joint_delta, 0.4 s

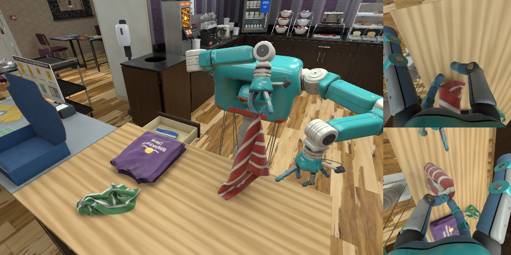R joints 110 13 -61 81 -97 94 -35, 418 118 1215, 38 15 -92, 57 -82 10, 1, tips 0 -5 122, 96 0 108, 0 9 122, -96 0 109. L joints 65 68 -62 102 -92 89 83, 462 324 1004, 0 0 -100, 81 59 0, 22, tips 0 18 123, 96 0 109, 0 -18 123, -97 0 108. Torso joints 508. Base. Camera 1112 249 1590, -71 -44 -55, -51 86 -2

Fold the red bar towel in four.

R500500500500500500500499t500505497i500500500m500491495r500500500 L500500500500500500500499t500499499m500500500r500500500 B500500500
